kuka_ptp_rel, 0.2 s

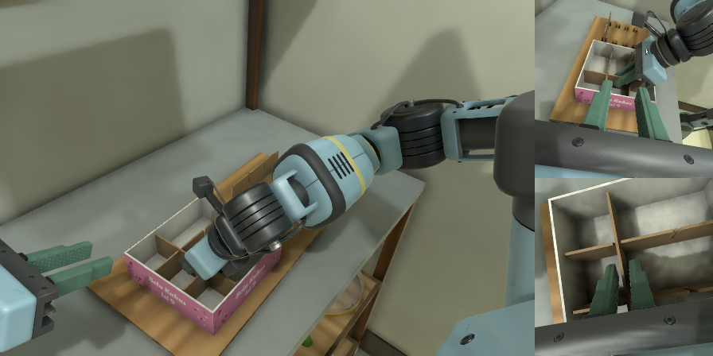R joints 84 -1 -91 84 -150 79 79, 503 112 52, 56 12 -82, 20 -98 0, 14. L joints 46 60 -25 98 123 -67 112, 479 268 200, 16 -90 -40, -98 -18 1, 28. Torso joints 461. Base. Camera 140 345 559, 54 -58 -61, -70 -71 6

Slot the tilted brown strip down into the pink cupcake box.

R: PTP_REL {A1 -0.03, A2 0.05, A3 -0.03, A4 0.18, A5 -0.18, A6 0.09, A7 0.12}
R: GRIP(24.2)
L: PTP_REL {A1 -0.05, A2 0.04, A3 0.02, A4 0.08, A5 0.01, A6 0.05, A7 0.01}
